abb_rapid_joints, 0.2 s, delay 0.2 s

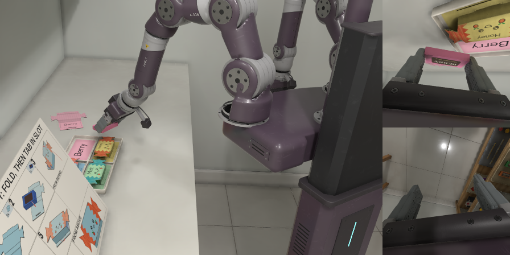R joints 4 40 6 130 -3 2 3, 354 -208 83, 1 0 -100, 7 100 0, 94. L joints 24 24 63 77 1 -23 -1, 500 385 72, 58 27 -77, -41 91 0, 73. Torso joints 708. Base. Camera -671 820 712, 74 -48 -46, -51 -85 7
T_ROB_R: MoveAbsJ [3.7,40.4,6.5,130.3,-2.6,2.3,3.1], vmax, fine, tool0;
T_ROB_R: g_MoveTo 93.9;
T_ROB_L: MoveAbsJ [23.8,23.6,62.5,76.7,1.1,-22.7,-0.7], vmax, fine, tool0;
T_ROB_L: g_MoveTo 73.4;
Set_torso [708.5];
Set_base [0.0,0.0,0.0];

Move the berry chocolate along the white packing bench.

T_ROB_R: MoveAbsJ [3.7,40.5,6.5,130.3,-2.5,2.2,3.0], vmax, fine, tool0;
T_ROB_L: MoveAbsJ [11.6,17.3,67.1,84.7,-0.2,-29.0,0.2], vmax, fine, tool0;
T_ROB_L: g_MoveTo 71.1;
Set_base [-0.1,0.1,0.0];
